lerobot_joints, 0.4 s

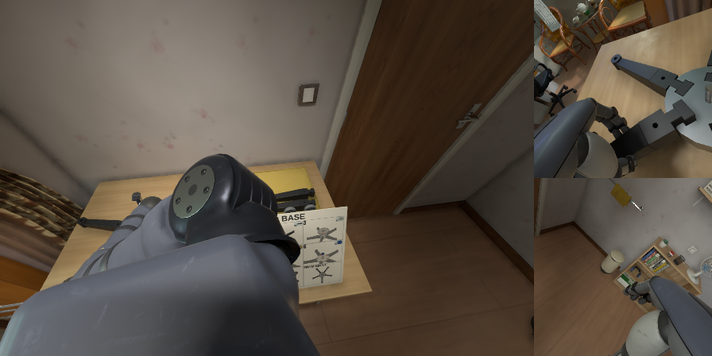R joints -3 124 19 121 101 -55 45, 462 -312 549, 0 0 -100, 100 0 0, 96, tips 15 -12 123, 21 106 124, 4 106 125, -13 107 122, -28 104 102. L joints -57 0 64 88 28 -88 137, -253 503 59, 3 9 -100, 89 45 6, 26, tips 15 -27 124, 23 -68 125, 7 -68 125, -10 -43 56, -22 -42 51. Torso joints 876. Base. Head 72 48. Camera 75 75 785, 21 63 -74, 95 -32 0
{"right_j1.pos": -2.7, "right_j2.pos": 123.9, "right_j3.pos": 18.5, "right_j4.pos": 121.4, "right_j5.pos": 101.0, "right_j6.pos": -55.4, "right_j7.pos": 45.0, "right_grip.pos": 100, "right_thumb_x.pos": 14.9, "right_thumb_y.pos": -12.0, "right_thumb_z.pos": 123.1, "right_index_x.pos": 21.1, "right_index_y.pos": 105.6, "right_index_z.pos": 124.2, "right_middle_x.pos": 3.9, "right_middle_y.pos": 106.3, "right_middle_z.pos": 125.3, "right_ring_x.pos": -12.5, "right_ring_y.pos": 106.7, "right_ring_z.pos": 121.6, "right_little_x.pos": -28.2, "right_little_y.pos": 104.4, "right_little_z.pos": 102.2, "left_j1.pos": -57.2, "left_j2.pos": -0.4, "left_j3.pos": 64.3, "left_j4.pos": 87.8, "left_j5.pos": 27.7, "left_j6.pos": -87.7, "left_j7.pos": 137.1, "left_grip.pos": 27, "left_thumb_x.pos": 14.9, "left_thumb_y.pos": -26.8, "left_thumb_z.pos": 124.0, "left_index_x.pos": 23.3, "left_index_y.pos": -67.9, "left_index_z.pos": 124.8, "left_middle_x.pos": 7.0, "left_middle_y.pos": -67.8, "left_middle_z.pos": 124.7, "left_ring_x.pos": -10.2, "left_ring_y.pos": -42.8, "left_ring_z.pos": 56.1, "left_little_x.pos": -21.9, "left_little_y.pos": -41.6, "left_little_z.pos": 51.3, "t1.pos": 875.6, "forward.pos": 0.0, "left.pos": 0.0, "turn_left.pos": 0.0, "pan.pos": 71.6, "tilt.pos": 48.0}

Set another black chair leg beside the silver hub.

{"right_j1.pos": -2.6, "right_j2.pos": 123.8, "right_j3.pos": 18.5, "right_j4.pos": 121.4, "right_j5.pos": 101.0, "right_j6.pos": -55.5, "right_j7.pos": 45.0, "right_grip.pos": 100, "right_thumb_x.pos": 14.9, "right_thumb_y.pos": -12.0, "right_thumb_z.pos": 123.1, "right_index_x.pos": 21.1, "right_index_y.pos": 105.6, "right_index_z.pos": 124.3, "right_middle_x.pos": 3.9, "right_middle_y.pos": 106.3, "right_middle_z.pos": 125.3, "right_ring_x.pos": -12.6, "right_ring_y.pos": 106.7, "right_ring_z.pos": 121.6, "right_little_x.pos": -28.2, "right_little_y.pos": 104.3, "right_little_z.pos": 102.2, "left_j1.pos": -55.7, "left_j2.pos": 0.2, "left_j3.pos": 63.6, "left_j4.pos": 85.1, "left_j5.pos": 26.7, "left_j6.pos": -85.9, "left_j7.pos": 137.1, "left_grip.pos": 12, "left_thumb_x.pos": 19.4, "left_thumb_y.pos": -60.4, "left_thumb_z.pos": 110.7, "left_index_x.pos": 21.3, "left_index_y.pos": -50.9, "left_index_z.pos": 118.8, "left_middle_x.pos": 5.0, "left_middle_y.pos": -50.8, "left_middle_z.pos": 117.7, "left_ring_x.pos": -10.6, "left_ring_y.pos": -42.3, "left_ring_z.pos": 55.6, "left_little_x.pos": -21.2, "left_little_y.pos": -40.7, "left_little_z.pos": 52.1, "t1.pos": 875.7, "forward.pos": 0.0, "left.pos": 0.0, "turn_left.pos": 0.0, "pan.pos": 71.6, "tilt.pos": 48.0}
